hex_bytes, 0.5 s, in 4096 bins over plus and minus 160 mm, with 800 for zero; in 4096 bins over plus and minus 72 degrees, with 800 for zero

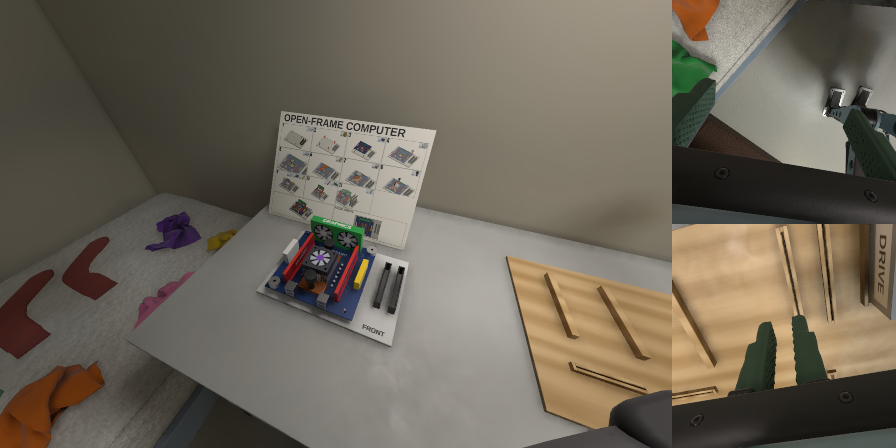R 701 319 177, 0 100 0, 94 0 -35, 16. L -490 344 55, 1 100 -1, 99 -1 17, 110. Base. Camera 445, 0 66 75, 100 0 0

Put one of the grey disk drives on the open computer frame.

800800800800800800DBB8008008008008008000006004C8800
